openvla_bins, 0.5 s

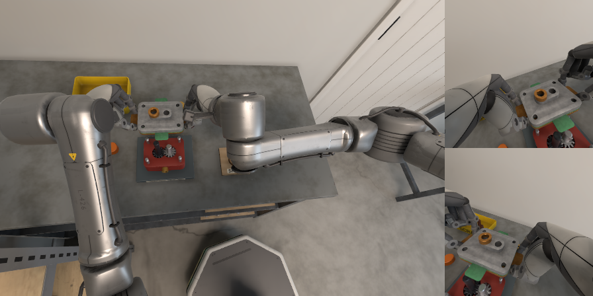R -93 -81 579, -51 39 77, -11 -92 38, 14, tips 15 30 134, 16 72 135, 7 49 67, -11 47 60. L -224 -75 554, 22 35 91, 12 92 -38, 14, tips 15 -30 133, 16 -72 136, 7 -48 68, -11 -46 60. Base. Camera 1506, 15 -40 -91

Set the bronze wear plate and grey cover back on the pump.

133 166 111 128 128 128 0 128 128 128 128 128 128 128 128 128 128 128 128 133 166 111 128 128 128 1 128 128 128 128 128 128 128 128 128 128 128 128 128 128 128
